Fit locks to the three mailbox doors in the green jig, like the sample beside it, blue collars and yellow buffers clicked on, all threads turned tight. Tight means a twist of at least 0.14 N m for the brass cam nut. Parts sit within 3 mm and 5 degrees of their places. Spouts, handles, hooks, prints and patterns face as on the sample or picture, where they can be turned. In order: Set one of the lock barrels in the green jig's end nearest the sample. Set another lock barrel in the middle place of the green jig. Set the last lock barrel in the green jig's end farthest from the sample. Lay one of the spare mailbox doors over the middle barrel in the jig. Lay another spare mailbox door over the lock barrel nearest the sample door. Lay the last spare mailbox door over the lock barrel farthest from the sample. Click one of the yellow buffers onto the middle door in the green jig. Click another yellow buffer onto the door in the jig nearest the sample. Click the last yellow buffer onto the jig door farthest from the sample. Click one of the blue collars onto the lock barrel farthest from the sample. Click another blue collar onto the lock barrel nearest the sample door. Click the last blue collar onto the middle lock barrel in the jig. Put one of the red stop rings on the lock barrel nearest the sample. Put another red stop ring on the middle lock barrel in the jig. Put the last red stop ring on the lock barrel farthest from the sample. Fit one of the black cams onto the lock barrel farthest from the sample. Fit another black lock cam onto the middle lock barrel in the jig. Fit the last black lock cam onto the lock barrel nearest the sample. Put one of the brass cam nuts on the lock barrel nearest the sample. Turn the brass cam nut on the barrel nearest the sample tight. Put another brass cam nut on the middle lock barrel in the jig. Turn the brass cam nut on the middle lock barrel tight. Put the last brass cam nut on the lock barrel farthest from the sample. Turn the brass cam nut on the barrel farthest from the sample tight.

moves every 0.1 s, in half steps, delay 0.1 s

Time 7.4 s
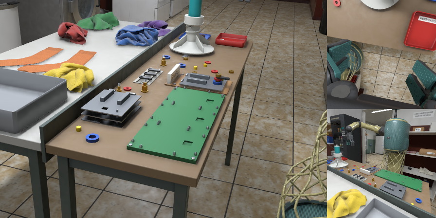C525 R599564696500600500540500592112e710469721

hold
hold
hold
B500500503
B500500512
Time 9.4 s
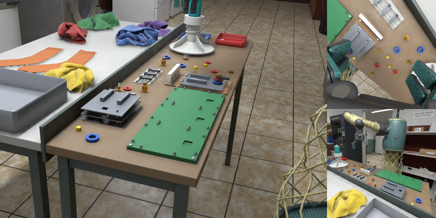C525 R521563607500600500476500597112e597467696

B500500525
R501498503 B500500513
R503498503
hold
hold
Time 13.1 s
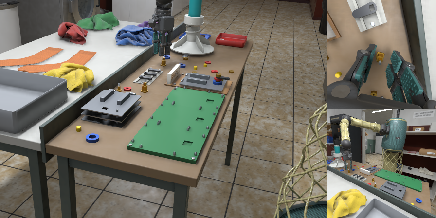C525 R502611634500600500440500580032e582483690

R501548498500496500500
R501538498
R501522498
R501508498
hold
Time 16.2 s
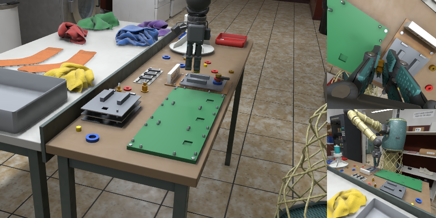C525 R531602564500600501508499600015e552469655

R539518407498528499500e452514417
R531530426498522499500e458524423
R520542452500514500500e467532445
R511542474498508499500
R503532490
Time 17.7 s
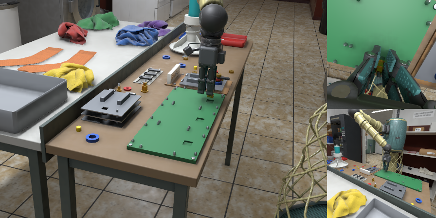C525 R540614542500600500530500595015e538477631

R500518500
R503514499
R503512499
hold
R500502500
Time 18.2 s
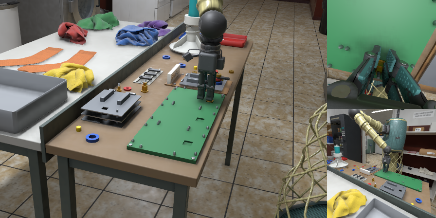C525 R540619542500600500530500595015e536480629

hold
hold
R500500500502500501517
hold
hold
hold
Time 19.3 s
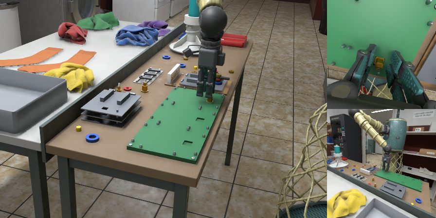C525 R540614542500600500531500595032e537478631

R442458523500514500500
R419476530500520500500e518492535
R408490531500524500500e512504527
R407498533500524500500e509508524
R408500535500522500500e506508515
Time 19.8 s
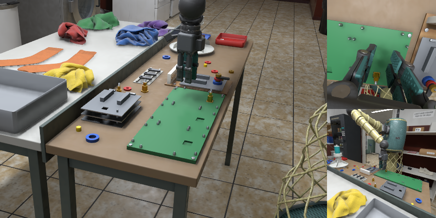C525 R521605549500600500546500589032e542473639

R410500536502522501500e503508509
R410500536501524503500e502510507
R414502533499522502500e500514506
R419504530499520502500e497514501
R433508524502516501500e495516496
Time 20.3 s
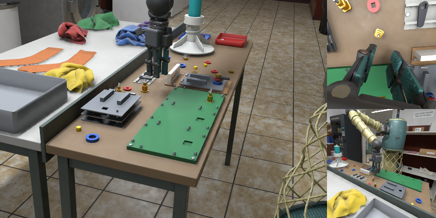C525 R496606559501600499564500577032e543476642

R448510519502512501500e494512492
R465512512499508502500e494510492
R481512506e496510494
R495510503e497508497
hold
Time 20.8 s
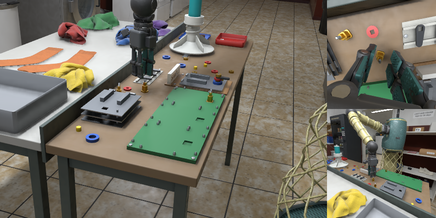C525 R486609563500600500570500571032e541479641

R501500498
hold
R501498498
R501506498
R502518501502502501500
R503532503
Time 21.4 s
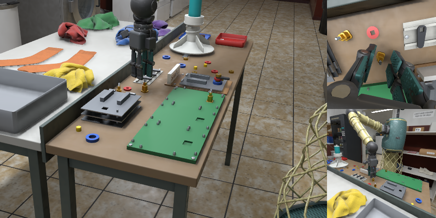C525 R485610563500600500570500571032e541480640

R502544501e492526491
R501544498
R500532500
R500516500
R503504499
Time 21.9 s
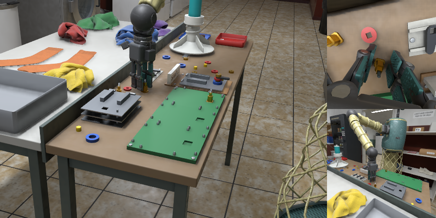C525 R485620563500600500571500571032e539485637

hold
hold
hold
R500498500500502500468
hold
R501498498500500500500
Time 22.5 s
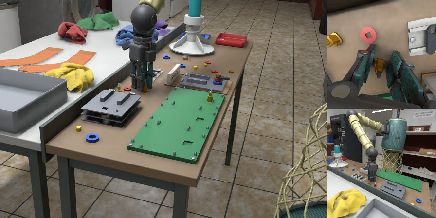C525 R486621563500600500571500570026e539485637

R501500498
hold
hold
R500492500
R500480500
R510464489500496500500
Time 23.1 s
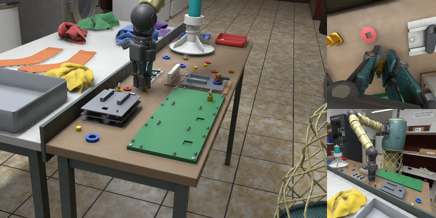C525 R486620563500600500571500570015e539485637

R525450468500492500500e505474504
R541454444500486500500e499474489
R554472425500482500500e490476467
R562488415501480498500e482486452
R565496412501480498500e481492449
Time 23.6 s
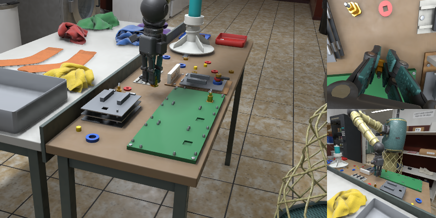C525 R496610550499600500562500578015e539478635

R566498414500480500500e481494448
R566498414498480499500e481494441
R566498414499480497500e481494435
R566500414500478500500e482498433
R564502414500480500500e483502431
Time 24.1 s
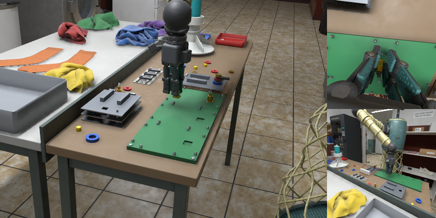C525 R513610526500600500546500589015e533476618

R560502419498482499500e485502430
R552504431498484499500e489502437
R543510445500486500500e491506444
R530514461e493512464
R516514478498496499500e495514482
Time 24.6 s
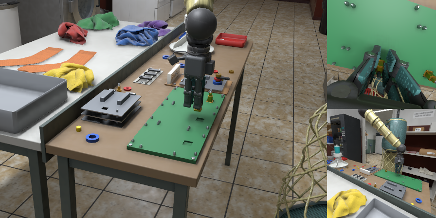C525 R528612507499600500531500595015e530477600

R507510492
R503504499500500500500
hold
hold
hold
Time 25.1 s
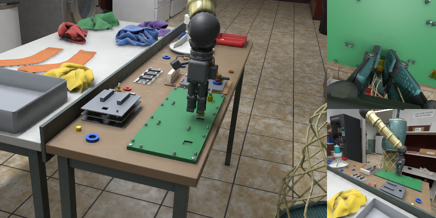C525 R529614505500600500531500595015e529479597

R499508502
R499516502
R500520500
R501518498
R501516498
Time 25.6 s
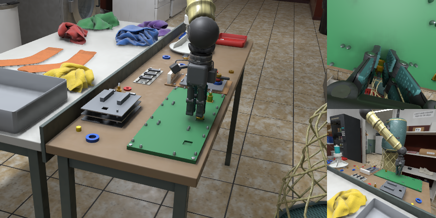C525 R529617505500600500531500595015e529481596

R500512500
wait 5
R500502500
hold
hold
R500502500500500500512
hold
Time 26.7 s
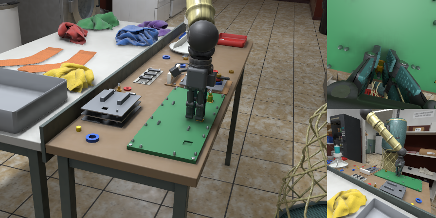C525 R529619505500600500531500595015e528482595

hold
R503500499
R503492499
R500482500e502490507
R495464503500498500500e504484520
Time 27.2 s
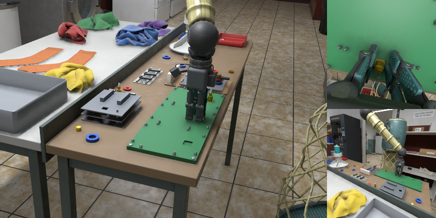C525 R529619505500600500531500595027e528482595

R490442505500492500500
R474440517500478500500
R450458530500456500500e509480543
R434480540501440498500e507500549
R429492544501436498500e507506544
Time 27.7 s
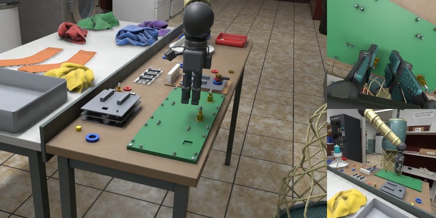C525 R523607509499600500513500599027e530475603

R427498543500436500500e506510540
R428500546499436502500e506514540
R428500546500436500500e506518540
R429500544500436500500e505518531
R429500544499436502500e505516529
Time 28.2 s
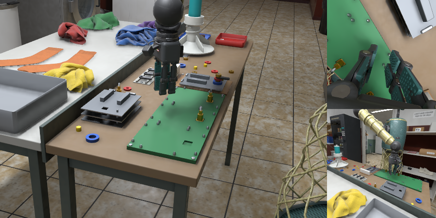C525 R503605522500600500454500589027e532478614

R429500544499434502500e505520529
R431500545500434500500e505520525
R431500543500436500500e503520518
R429502542499436502500e503522518
R431504543499438502500e502520513
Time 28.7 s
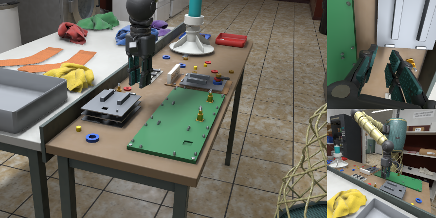C525 R483606534501600500411501546027e533484622

R439506539499446502500e501520509
R450510530499458502500e499524504
R464512520502472501500
R482512511502488501500
R494512504
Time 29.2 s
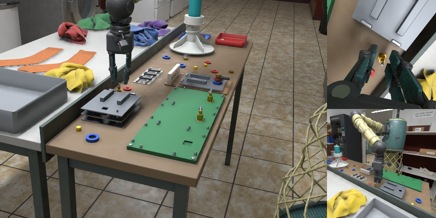C525 R468608544501600500400501503027e533490623

R499504502499500502500
hold
hold
R501500496
R501506496500498500497
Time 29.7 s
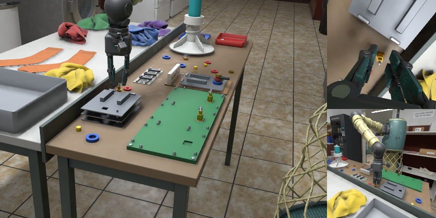C525 R467609545500600500400500502027e533491623

R501518498500496500500
R500532500500496500500
R502546501500496500500e496532492
R502544501
R502532501
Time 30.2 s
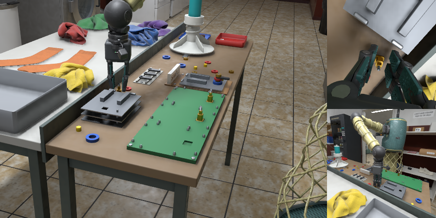C525 R467616544500600500400500499024e533495622

R501514498
R500504500
hold
hold
hold
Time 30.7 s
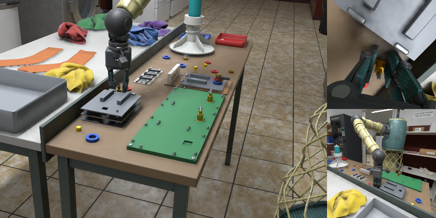C525 R467621545500600500400500498024e532498620

R501498498500500500476
hold
hold
hold
hold
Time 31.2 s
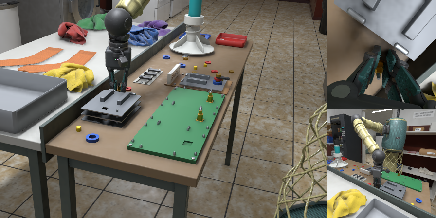C525 R467621544500600500400500498015e532498620

hold
R500492500
R500480500
R503460497500506500500
R508442490500516500500e503468509
R515438480502526501500e503466505
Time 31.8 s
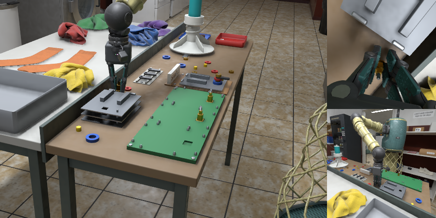C525 R467615544500600500400500502015e533494622

R521444469502534501500e501464496
R526458458500536500500
R535474451501536498500
R536484447501538498500
R537492445500538500500e493490470
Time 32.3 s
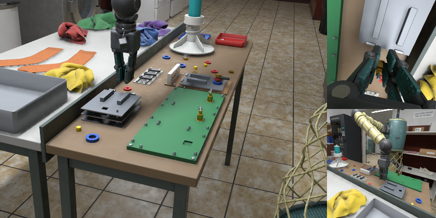C525 R474603534500600500406500534015e533485620

R538496443500538500500
R538500443500538500500
R538498443500536500500
R540498444500536500500e494492462
R539498445500538500500e494496462
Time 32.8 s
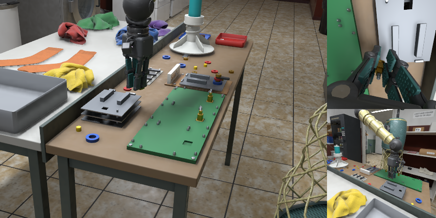C525 R485603518500600500424500565015e531481609

R537500445500538500500e493494456
R538500443498538499500e494492454
R537500445498538499500e496488454
R536498447500538500500e497490453
R538496443500536500500e497496453
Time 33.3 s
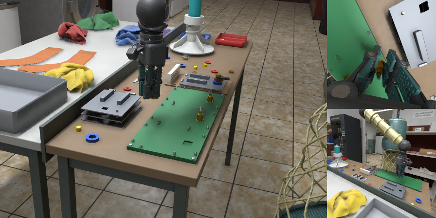C525 R495603503500600500452500588015e529479598

R540498444500536500500e499492453
R539500445500538500500e499492451
R537500445500538500500e500494449
R537498445500538500500e501494452
R537500445500538500500
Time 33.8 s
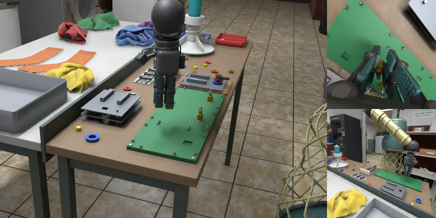C525 R505603488500600500486500599015e529477584

R537504445500538500500
R536510447500536500500
R536518449500536500500e504508449
R531530456498532499500
R523540468498524499500
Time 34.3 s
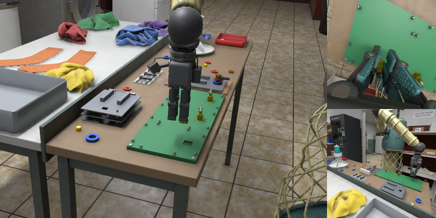C525 R515606473500600500522500598015e530476568

R513538481500516500500
R508530490500506500500
R504516495
R500506500
hold
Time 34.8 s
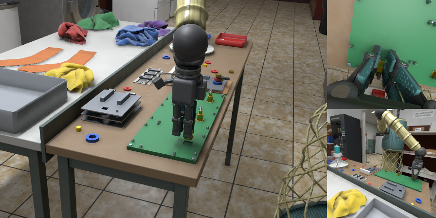C525 R517614469500600500531500595015e530481561

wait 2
R499498502
hold
R501498503
hold
R500498500
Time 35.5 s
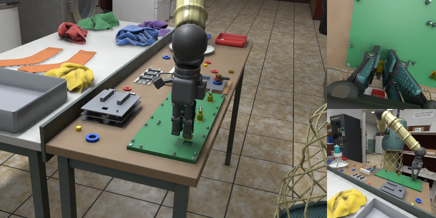C525 R517614469500600500530500595015e530481561

Re498506506
hold
R500502500
R501508498
R503516499
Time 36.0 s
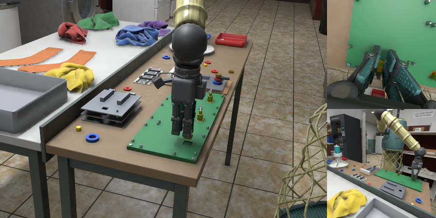C525 R517614469500600500530500595015e530482562

R500520500
R500518500
R500516500
R500512500
hold
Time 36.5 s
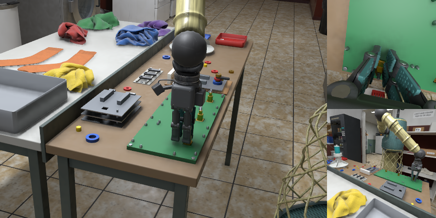C525 R517619469500600500530500595015e530484560

hold
R502500501
hold
R503502499
hold
R503502499
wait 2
R503502499500500500530
hold
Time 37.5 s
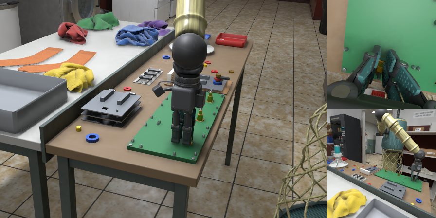C525 R517619469500600500531500595015e530485560

hold
hold
hold
hold
R500494500
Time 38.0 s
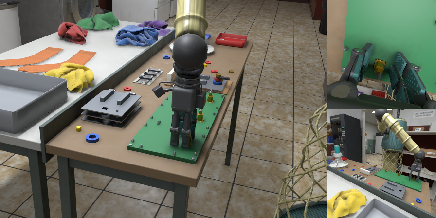C525 R518620469500600500530500595045e530485560

R500482500e499494510
R500460500500498500500
R497436501500494500500
R488418511500478500500e501452534
R473414525500456500500e498460556
